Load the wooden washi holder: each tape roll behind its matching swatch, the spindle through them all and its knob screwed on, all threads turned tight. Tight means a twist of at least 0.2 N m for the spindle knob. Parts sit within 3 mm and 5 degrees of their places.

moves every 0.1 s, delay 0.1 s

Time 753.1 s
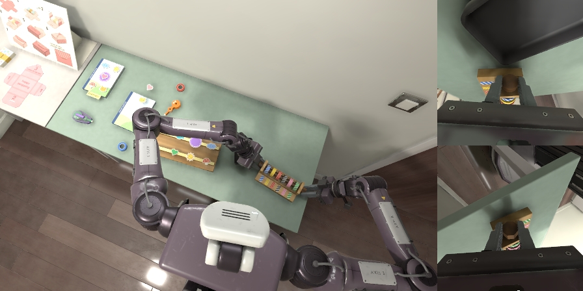C572 R595777292429570494455449427026e637693228 L550776321558580487552475582028e438700337

R498499499477500513500e493501558 L499501501517501489500
R498500499486501507500 L498501500511501493500
hold
R499500498499500499500
hold
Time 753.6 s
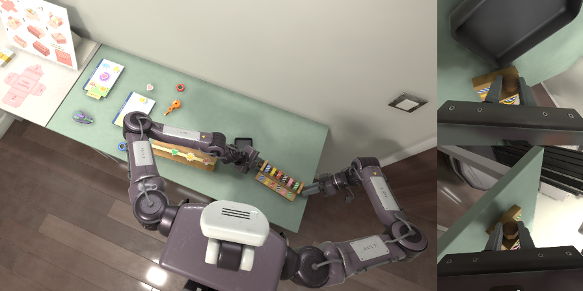C572 R594776292420557480463428441026e635694243 L550776322567574501548456576028e432702335

hold
R500500499500500499513 L499501498500500501511
hold
hold
hold
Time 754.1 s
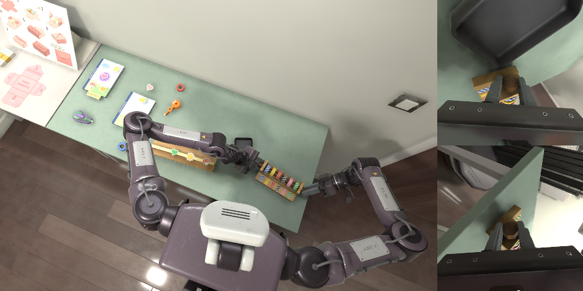C572 R595776291420557480463428441026e635694243 L551776322567574501548456576029e433702335

hold
hold
hold
R499500500505500497500e502494493 L498499499498500501500
R499500500511500493500 L498499499495500502500
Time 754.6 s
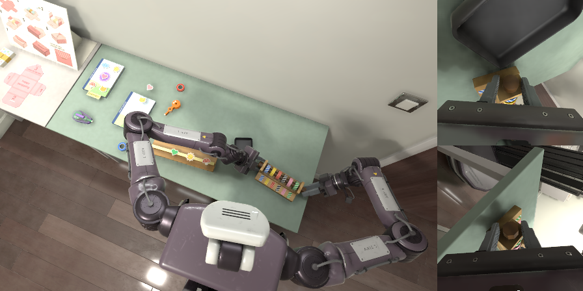C572 R595777292422560482461431439039e635693241 L550777322566575500549458576039e433702335

R499500499519500488500 L499499499490500506500
R500500499526500483500 L499499498485500510500
R500500500529500481500 L499499498479500513500
R500499501530500481500 L498500498475500516500
R500500502531501481500 L498500499473500517500
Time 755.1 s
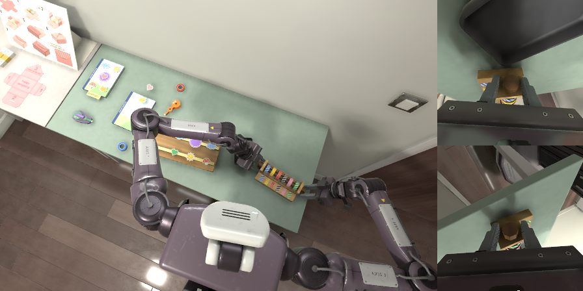C572 R595777292444581515448479417039e635690212 L550777321550583474554494584039e443700338

R500500502532501480500 L498499499473500517500e541496505
R499499501531500480500e480496450 L498499498473500517500
R499498501531500480500 L498499497473501517500
R499499501530500481500 L497499497474501516500
R500499500527500483500 L498498498476500515500e560495490
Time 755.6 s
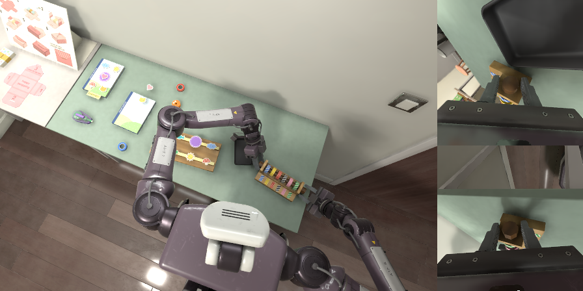C572 R595777293474573563452547426039e624686185 L549777320524570433546552571039e468699338

R500499499522500486500 L500498499481499512500
R500499499517500489500e503496505 L500498500488499508500e540494488
R499499499510500493500 L499499500494500504500
R499500499504500497500
R499499500 L498499499
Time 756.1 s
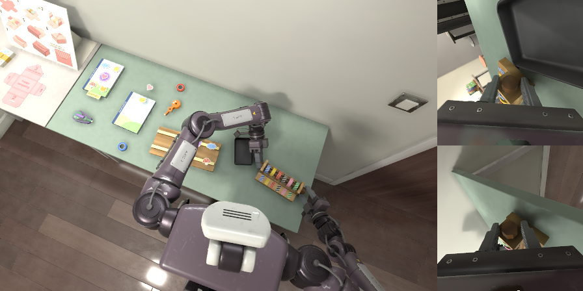C572 R596777293485558580463572441039e623684184 L550777320515558420537572559039e485696333

hold
R499499500500500501478 L498499499500500500480
R499500500 L498500499
R498500501498500501500e504498507 L498500500502500499500
R498499500497500501500e503497505 L498500500503500498500
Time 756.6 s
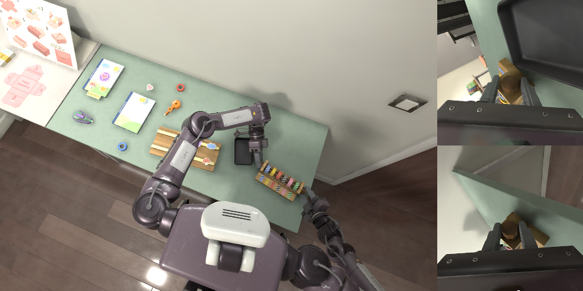C572 R596776293485558580462571441027e624684185 L550777320515559420538571560032e484696333

R497500499497500502500e502498503 L498499500502500498500
R498500499497500502500e502498503 L498499500502500498500
R499500499497500502500 L498499499503500498500
R499500499497500502500 L498500499503500497500
R498500499495500502500 L498500499503500497500
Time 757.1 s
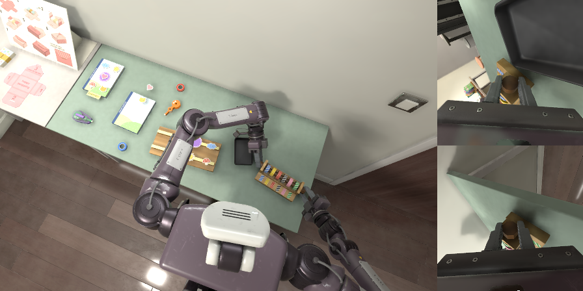C572 R596776293482562576459566437026e624683186 L549777321518562424540566563029e479697335

R498500500495500503500 L499499499504500497500
R499500500495500503500 L499499499504500497500
R499500500494500503500 L499500499503500498500
R499500499494500504500 L499499499504500498500
R498500499487500509500 L499500499510500494500
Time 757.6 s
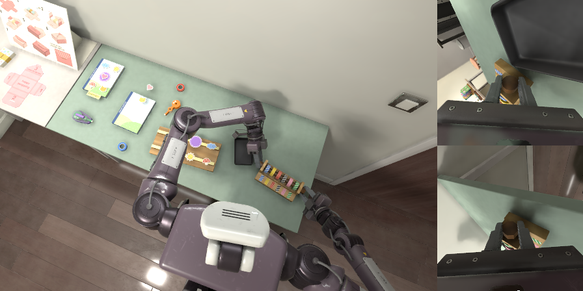C572 R595777293478568570455556431026e624683186 L549777321521567428543560568029e473697337

R497501499475499515500 L498501500518500489500
R497501499468500519500 L498501501522500485500
R498501498465500520500 L499500501523501485500
R498501497464500521500 L500500501524501485500e466498500
R498500497465501521500 L500499501524501485500
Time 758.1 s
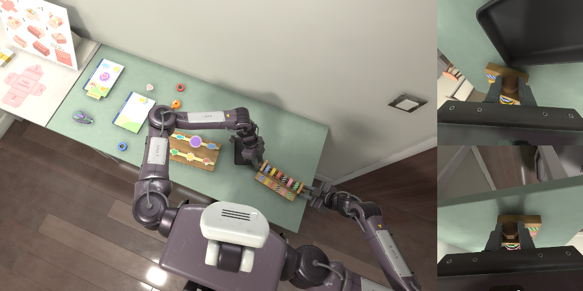C572 R595777293448582525447493415026e633689206 L550777321540582459552516584029e450698339

R498500498472501516500 L499499501519501488500
R498499499481500510500 L499499500512501492500
R498500499487500506500e502502530 L499499500509501494500
R498500499489500506500 L499499499508501495500
R499499499489500506500 L499499499508500495500
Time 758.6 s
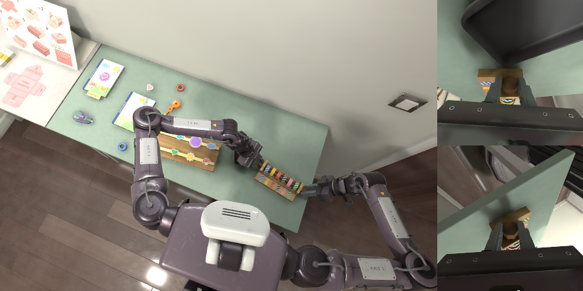C572 R595777292431572497454452426026e637693226 L550777322553582480553486584029e441699337

R499499499488500506500 L499500500507500495500
R498499499490500505500 L498500500506501496500
R498500499492500504500e497500521 L498499500505501497500
R499500499493500503500 L499499499505500497500
R499499499494500503500 L499499499505500497500
